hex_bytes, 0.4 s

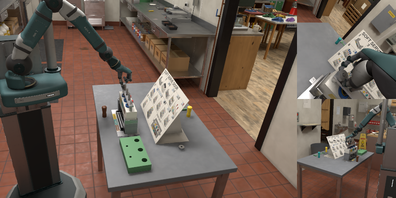R -96 661 1357, 1 100 1, 92 -2 39, 5, tips 2 30 124, 30 58 126, 6 43 73. Base. Camera 1714, 4 49 87, 100 -7 0

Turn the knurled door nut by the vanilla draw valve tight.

800800800800800800FFF8407EC7F17D680D7F6800800800800800800
